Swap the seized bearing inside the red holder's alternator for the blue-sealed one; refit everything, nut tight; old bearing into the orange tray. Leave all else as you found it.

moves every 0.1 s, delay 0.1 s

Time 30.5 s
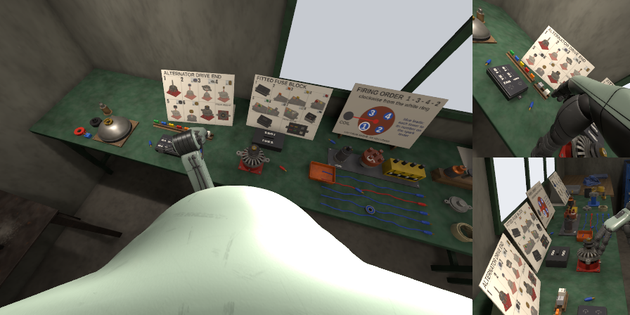C561 R457675360500600500498500600115t519487648i527625649m505626650r484626645e493663263

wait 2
Ri501500500m501500500r500488501
Ri502500500m502500500r500451492
Ri503500500m502500500r502430465
Rm502500500r503439437
Rr504470444
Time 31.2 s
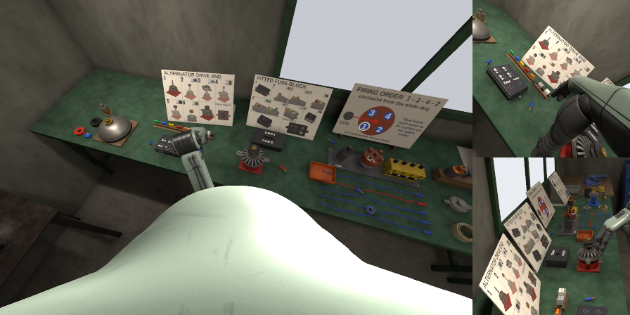C561 R457675360500600500498500600115t519487648i529625649m507626650r483578637e493663263

hold
Rr500500491
Ri500499500
R507500501t500504501i500494501m500496500
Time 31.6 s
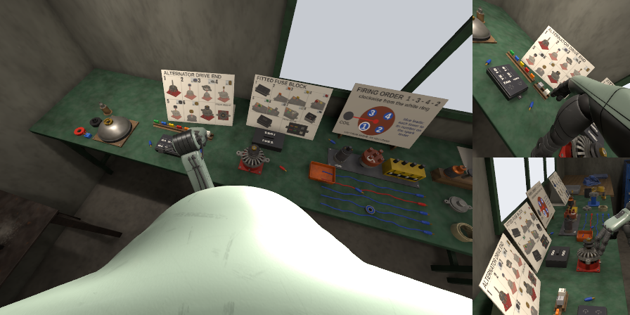C561 R457675360500600500498500600115t519487647i530625649m508626650r487548581e493663263

R518500503500501500500t500507501i500491501m500493500
R531499505t500510501i500489500m500490500
R542499506501502500500t500510500i500489500m500489500
R548500507501503500500t500510500i500489500m500489500
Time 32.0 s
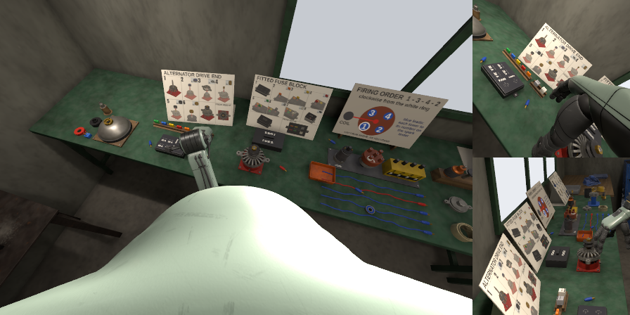C561 R467675362500600500499500600101t520496649i530613650m508617650r487548580e496663261

R549500508t500511500i500490500m500489500
R549499508500502499500t500511500i500489500m500489500
R550499508501503499500t500512500i501489500m500489500
R550499508501503499500t500511500i501489500m500489500
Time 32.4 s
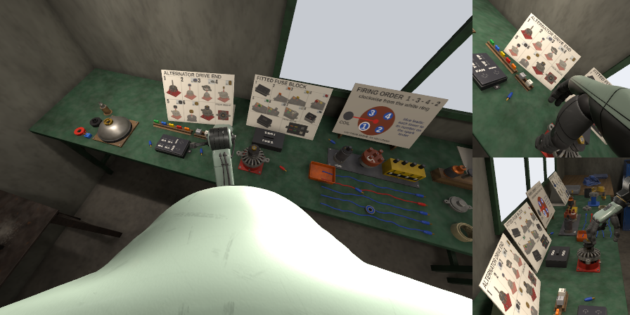C561 R487675365500600501502499600077t520507649i530602650m508605650r487548580e499663261

R549499508501503499500t500510500i500489500m500489500
R548499508t500510500i500489500m500489500
R547500507500502500500t500509500i500494500m500489500
R539500506500502500500t500509500i500495500m500495500
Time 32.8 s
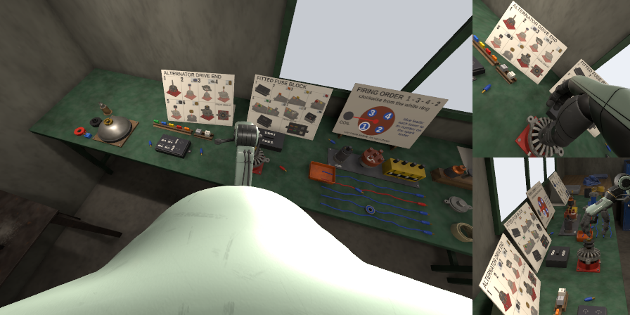C561 R509675368500600502506498600051t520520649i531588650m508591650r487548580e503663264

R529499505501502499500t500508500i500496500m500495500
R517499503t500503500i500497500m500496500
Rt500499500m500499500
Rt500507498i499496499m500496499r500500498
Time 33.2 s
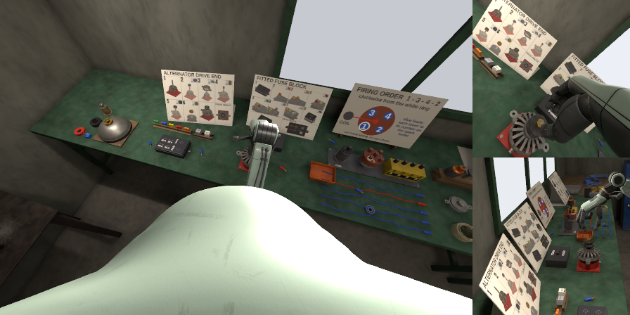C561 R522675371500600502508498600035t520529649i531582650m508583650r487548580e506662267

Rt500502500i500499500m500499500r500500499
Rt500505499i500498499m500497499
R500502500500509500500t500498501i500502501m500501501r500500501
R500505500500523500500i500502500m500501500
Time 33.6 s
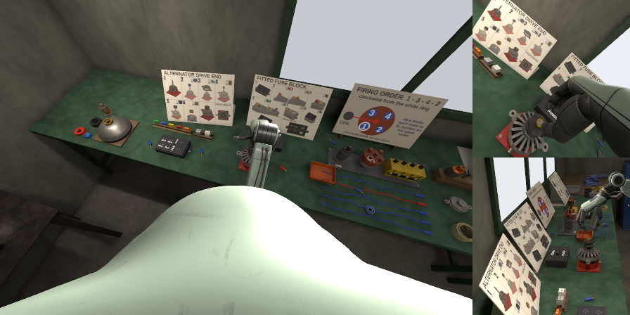C561 R522675371500600503508497600030t520532648i531580650m508581650r487548579e507662267

R500506499500530500500
R499506500500532500500
R499507500500533499500
R500507500500533499500
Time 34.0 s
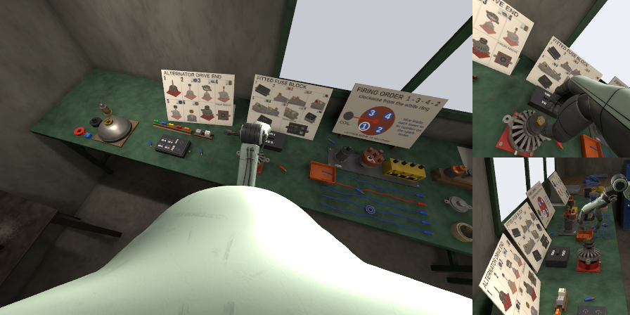C561 R523677370500600502548498588033t520530649i531582650m508582650r487548580e503662266

R501507501500532500500
R500506501499532500500
R499504500499524499500
hold
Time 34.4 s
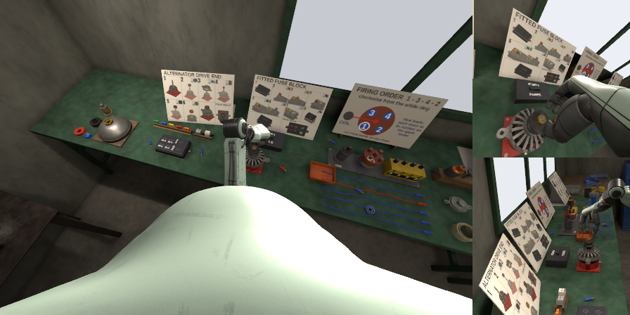C561 R523680370501600502585498553033t520530649i531582650m508582650r487548580e500661272

hold
R501500500500500500500
hold
R500500500
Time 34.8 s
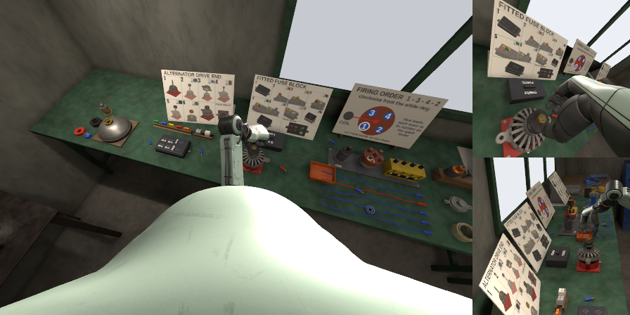C561 R523681370502600501589497546033t520530649i531582650m508582650r487548580e500660274

R499500500500498500500
R500501500500495500500
R501501500500493500500
R501502501500492500500
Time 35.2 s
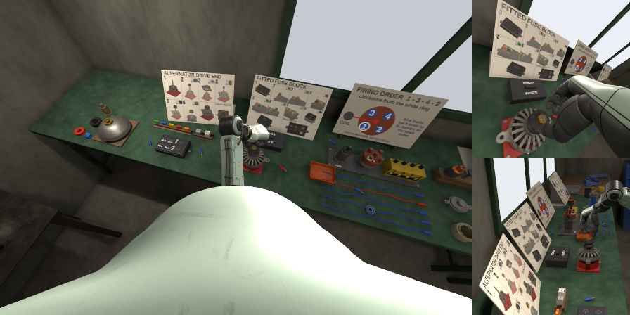C561 R523681370502600501587497549033t520530649i531582650m508582650r487548580e500661273

R500502501500492500500
R500502501500491500500
R500501501500491500500
R500501501500492500500
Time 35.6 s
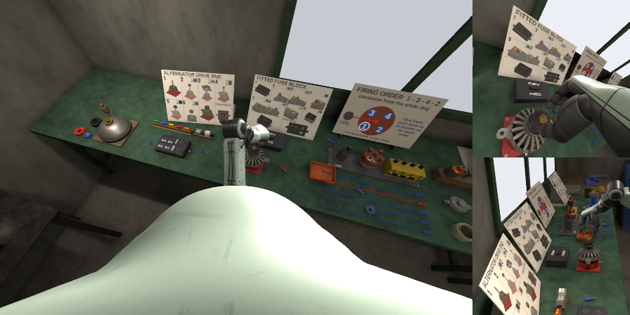C561 R523682371502600501580497560033t520530649i531582650m508582650r487548580e501661270

R501503500500493500500
R501505500500495501500
R500507500500497501500
R500510500
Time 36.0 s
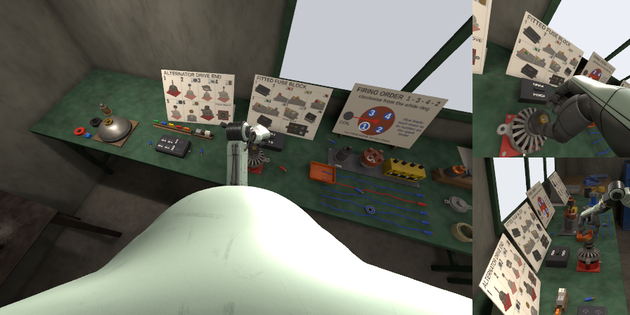C561 R523683371502600501573498568033t520530649i531582650m508582650r487548580e501662268

R500511500
R500512500
R500509500
hold
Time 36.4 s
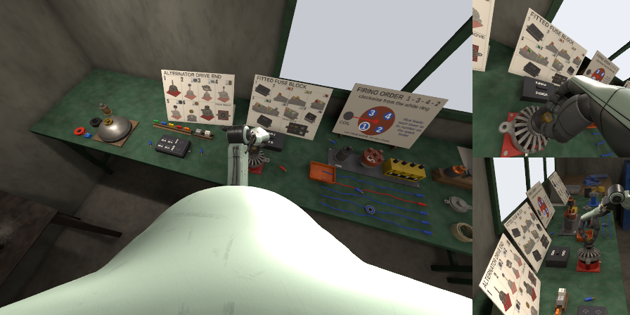C561 R523688371501600501572498569033t520530649i531582650m508582650r487548580e501662266

hold
hold
R500502500
R500504500
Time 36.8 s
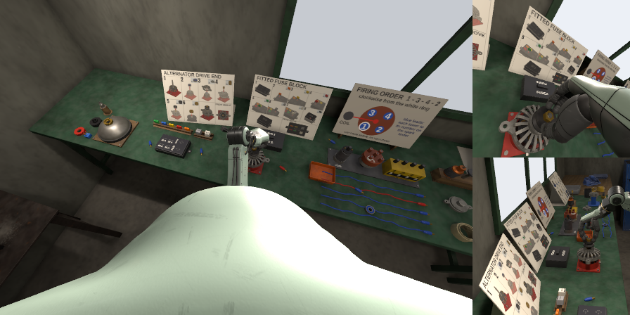C561 R523689371501600501573498569033t520530649i531582650m508582650r487548580e501662266

R500504500
hold
Rm501500501
hold
Ri500500501
R500501500
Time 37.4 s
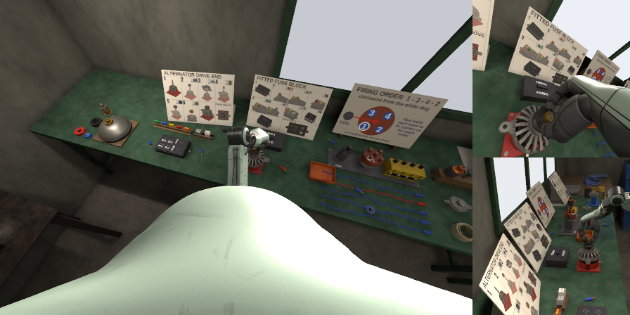C561 R523689372502600502573498569032t519530649i531582650m508581650r487548580e501662266

R499498500t500501500
R500498500
hold
hold
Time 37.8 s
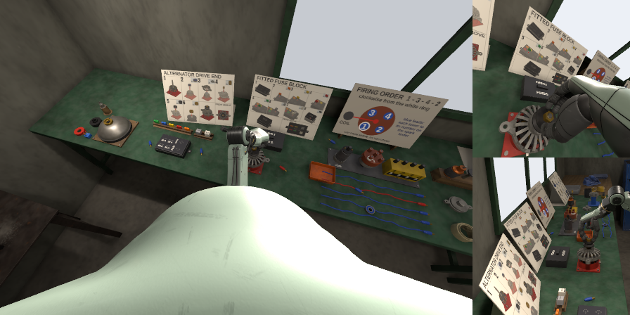C561 R523689371501600501573498569032t520531649i531582651m509582650r487548580e501662266

hold
Rt500502500i500496500m499497500
Rt500505500i500493500m499494500
R499501500t500505500i500493500
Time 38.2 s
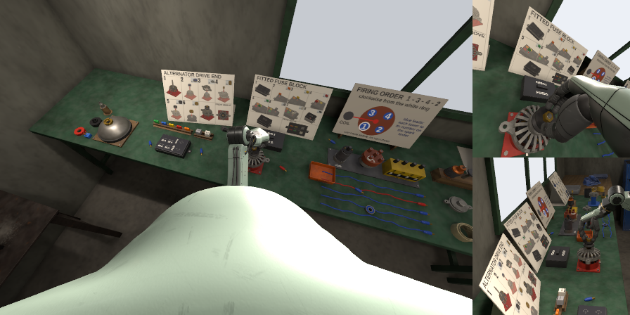C561 R523688371501600501573498569029t520532649i531580651m508580650r487548580e501662266

Rt500505500i500493499m500494499
Rt500504500i500497499m500494499
Rt500505500m500499499
Rt500505500
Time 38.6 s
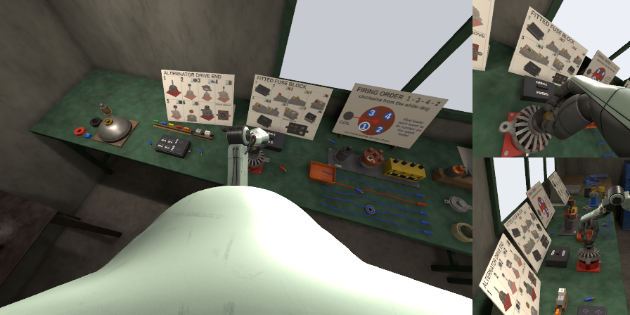C561 R523689371501600501573498569019t520537649i531574650m508575650r487548580e501662266

R500500499t500505500
Rt501510497i499494498m500493498r500500498
Rt502519493i498488497m500487496r500500496
Rt502520492i498487496m500487495
Rt501519493i498489496r500500496
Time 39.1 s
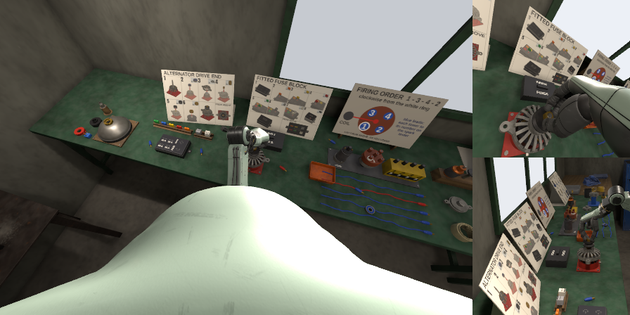C561 R523689371501600501573498569014t520541649i531573650m508574650r487549577e501662266

Rm499490496r500500497
Rt501520493r500500497
Rr500500497
Rt502521493i498489497m500490496r500501497
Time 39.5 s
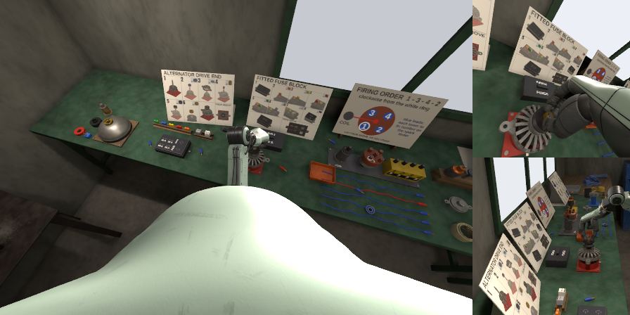C561 R523689371501600501573498569013t520541648i531573649m507573649r487549573e501662266

Rr500501497
Rt502522492i497488496r500501497
Rm500490496r500501497
Rt502523491
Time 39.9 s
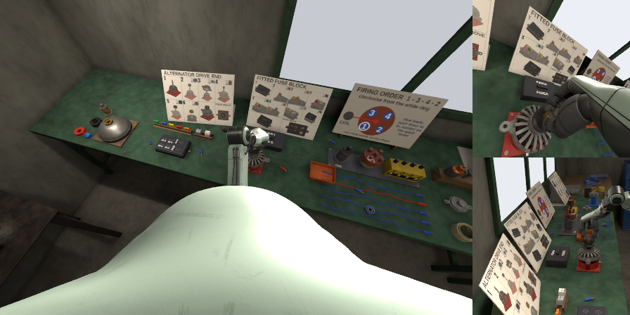C561 R523689371501600501573498569013t520541648i531573650m507573649r487550570e501662266

Ri498487495m500489495r499501498
Rt502524491r499502499
R500500500500499500500
R500500500500496500500t502525490
R500501500500491500500m500488495
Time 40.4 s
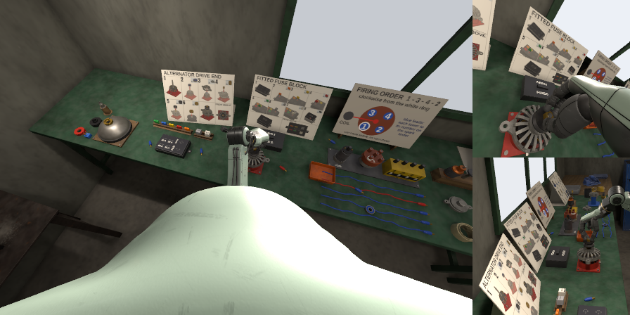C561 R523689371501600501571498570012t520541648i532572649m507573649r486552567e501662266

R500501500500481500500t502526490i496487495
R500501500501472500500t501526490
R500501501501468500500
R499501501500467500500t496525490i497485495m501490496
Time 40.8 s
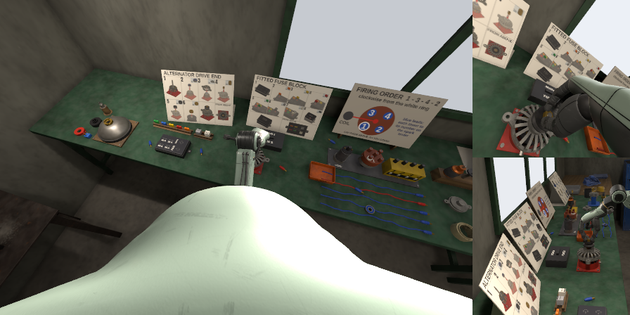C561 R523689371501600502545498589011t525542648i531574650m506571649r486552567e502663262

R499501501500467500500
R498501501500468501500t493525490i498484494m501492496
R498501501500467501500
R498501501500466501500
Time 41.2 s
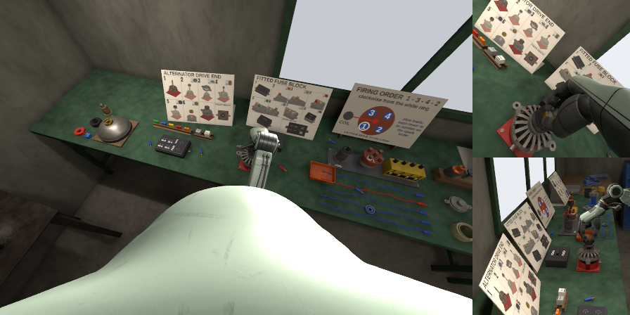C561 R523689371500600502497498600012t522542648i531572649m507572649r486552567e506663262

R499501501500465501500t499525490i497487496m501488495
R500501501500463500500
R500501501499462500500
R499501502499460501500
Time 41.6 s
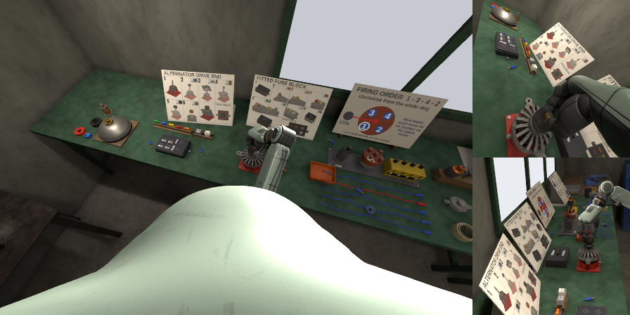C561 R523689371500600503445497583012t517541648i532571649m508573650r486552567e511661271

R499501502499457501500
R499501501499456500500t503526490i497489496
R499501501498467500500
R498501501498485501500
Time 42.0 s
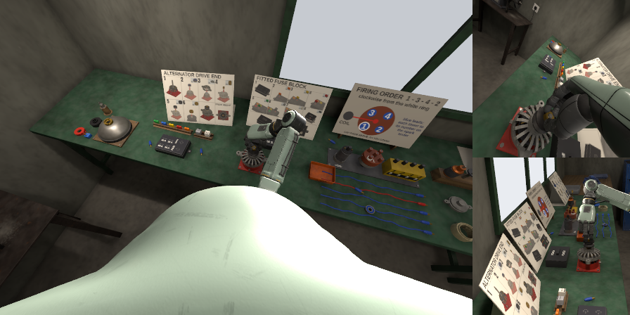C561 R524689371498600502406498535012t517541648i532570649m508573650r486552567e520653287

hold
hold
R498499500499502500500t502519494i498492497m500491496
R498497500499504499500t501506498i499498499m500497499
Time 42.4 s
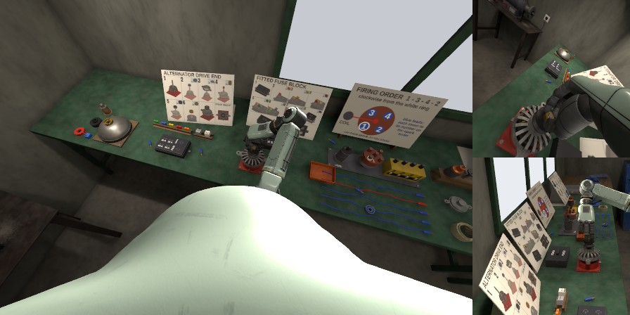C561 R524689371497600501404497528012t518541648i532570649m508573650r486552567e521651291

R498497500499505499500t500499500i500501500m500500499
R498498501500504500500m500501500
R497498504t500500499i500501500
R496500508499501500500t500501499m500502500
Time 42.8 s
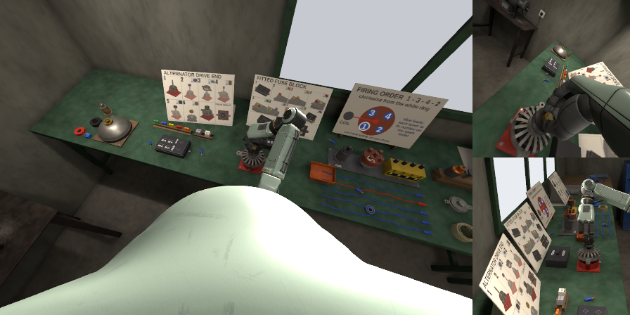C561 R524688372498600501406498534017t517537649i532572650m508574649r486552567e521652290

R493501511499504500500t500500499i500503500m500504500
R491501511500507500500t501497499i500508500m500507500r500498504
R490501509500508500500t502496499i499509500m500507500r500499506
R490500507500509500500t504497500i499507500r500499506
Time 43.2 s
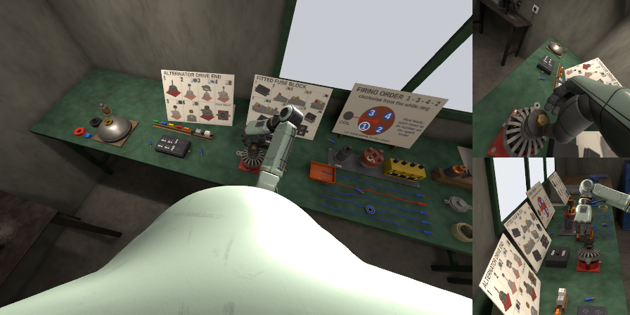C561 R521688376498600501409498540030t516530648i532577649m508579650r486551569e520651291

R490500505500509500500t505500500r501499507
R490501503500508500500t505503500
R491502500500508500500t507506500r501498505
R491501497500509501500t508507500r500499503
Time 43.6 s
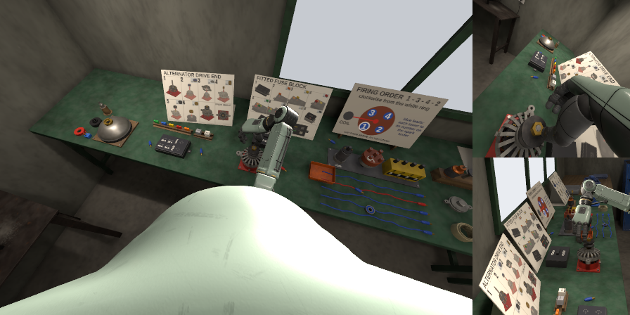C561 R517688379499600502414498551039t515524648i531582649m508583650r487550577e518653289

R491501494499509501500t509507500
R493503492499509500500t511504500
R496503490499509500500t512500501
R500503491500509501500t507496501
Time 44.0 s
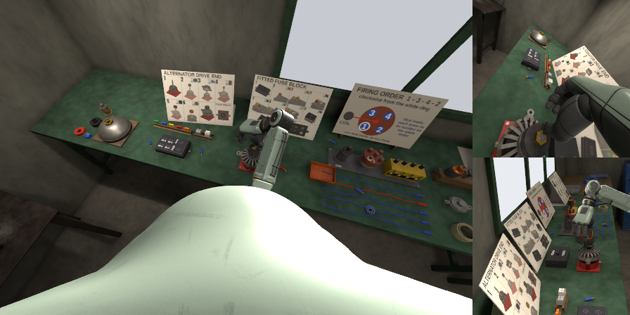C561 R515688377499600501422498562028t522535647i531582649m508583650r487549579e516655285

R503501493500509501500t503495502
R504501493500509500500t496496501
R505500495500509500500t493497500
R507500496500508500500t492497500
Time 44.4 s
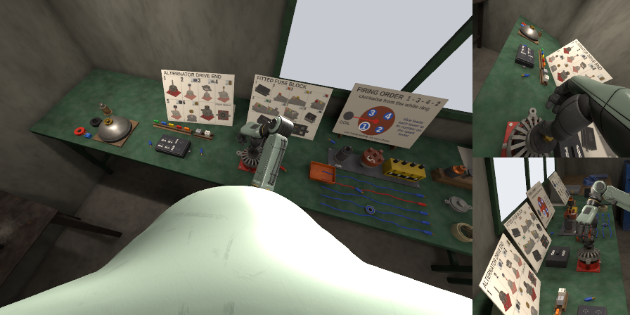C561 R516688374498600502431497572031t526532649i531582649m508583650r487549579e513658279

R509500498500508500500t492496500
R511501500500508499500t492497500
R511501503500508499500
R510500505500508500500t493500499
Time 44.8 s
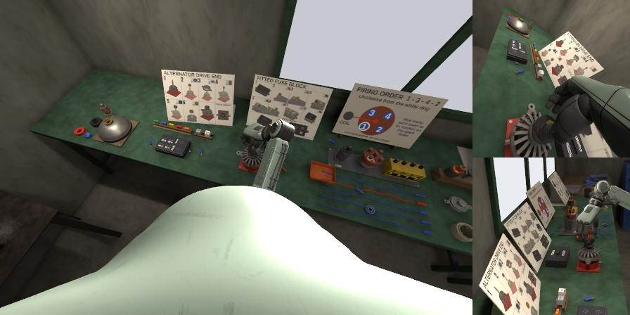C561 R520688373499600502441498581036t521527649i531582649m508583650r487549579e513659275

R509500507500508500500t494502499
R507500509500508500500t496504499
R505500510500508500500t498506499
R503499510500508499500t500506500
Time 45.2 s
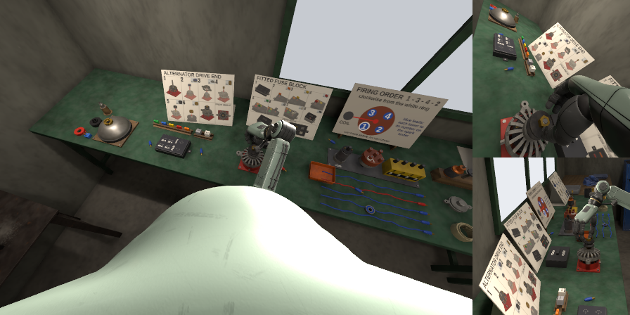C561 R524688377498600502453498588038t515525648i531582649m508583650r487549579e513659276

R500499509501508499500t501507500
R498500509501508500500t503507500
R496501507500508500500t505507500
R494500506500508500500t506506500
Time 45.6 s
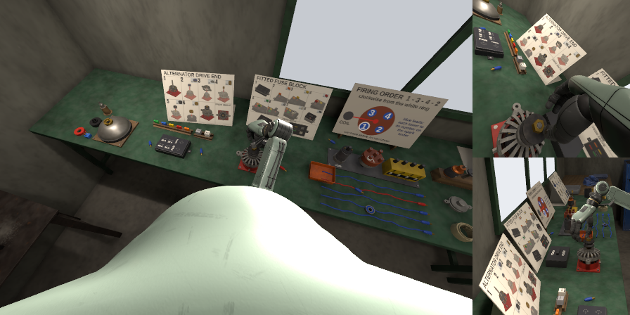C561 R524688380499600502463498593034t514529649i531582649m508583650r487549579e512659276

R492500504500509500500t507504500
R492500501500509500500t507502500
R492501498500508500500t507499500
R492501496500508500500t507496500
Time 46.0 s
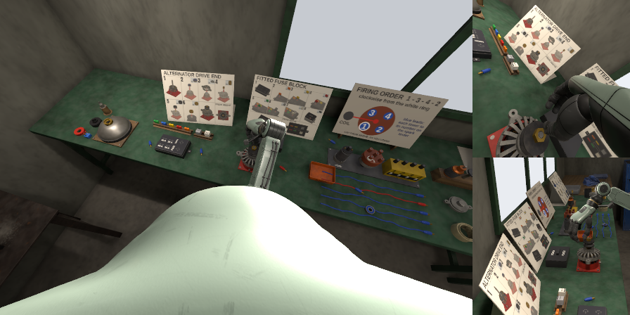C561 R522688381499600502476497597027t518537648i531582649m508583650r487549579e510659275

R494501494500508500500t505493501
R496501493500508500500t503491501
R498501491500508500500t500490502
R501501490500509500500t499489502
